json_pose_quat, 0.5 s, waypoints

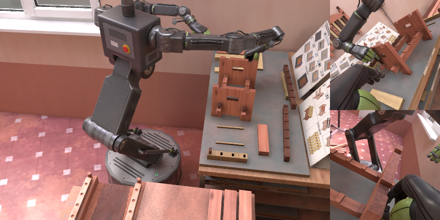R 394 -501 923, -22 -7 -97, -39 92 2, 1, tips 15 36 125, 16 59 125, 6 45 64, -10 42 58, -21 41 53. L 405 -180 951, -7 -33 -94, 17 93 -34, 96, tips 15 13 123, 21 -106 124, 4 -107 126, -12 -107 121, -28 -105 102. Base. Camera -1071 -1151 1972, 57 50 -65, 63 -78 -4
{"right": {"position": [0.394, -0.501, 0.923], "rotation": [0.116, 0.201, -0.973, 0.013], "gripper": 0.001, "thumb": [0.015, 0.036, 0.125], "index": [0.016, 0.059, 0.125], "middle": [0.006, 0.045, 0.064], "ring": [-0.010, 0.042, 0.058], "little": [-0.021, 0.041, 0.053]}, "left": {"position": [0.405, -0.180, 0.951], "rotation": [0.019, -0.092, -0.981, 0.170], "gripper": 0.096, "thumb": [0.015, 0.013, 0.123], "index": [0.021, -0.106, 0.124], "middle": [0.004, -0.107, 0.126], "ring": [-0.012, -0.107, 0.121], "little": [-0.028, -0.105, 0.102]}, "base": [0.000, 0.000, 0.000]}

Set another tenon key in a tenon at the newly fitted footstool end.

{"right": {"position": [0.392, -0.502, 0.915], "thumb": [0.016, 0.045, 0.122], "index": [0.017, 0.050, 0.123], "ring": [-0.010, 0.041, 0.058], "little": [-0.021, 0.041, 0.052]}, "left": {"position": [0.406, -0.180, 0.950], "rotation": [0.020, -0.091, -0.981, 0.171], "middle": [0.004, -0.107, 0.125], "ring": [-0.012, -0.106, 0.122]}}
